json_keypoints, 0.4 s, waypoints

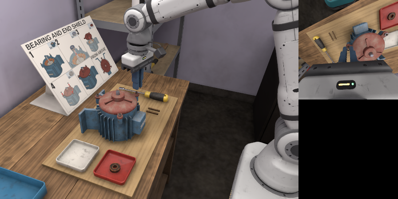R 561 18 178, -1 0 -100, 13 99 0, 9. Camera 227 622 602, 35 -74 -57, -89 -46 5
{"arm": {"points": [561.9, 18.9, 298.5, 559.2, 4.0, 178.6, 563.0, 32.9, 178.4]}}

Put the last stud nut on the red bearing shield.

{"arm": {"points": [565.9, 18.3, 283.9, 563.8, 7.8, 164.0, 566.4, 27.8, 163.9]}}
